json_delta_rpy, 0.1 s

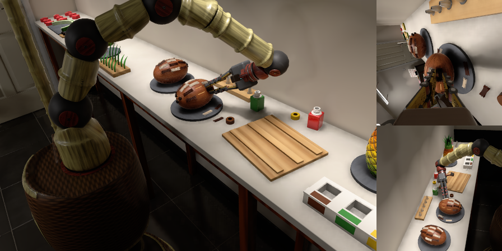R 552 42 948, -45 75 -48, 7 -51 -86, 18. Base. Camera 40 -921 1510, 31 77 -55, 89 -44 -11

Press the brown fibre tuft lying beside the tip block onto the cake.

{"arm": {"grip": 0.07}}
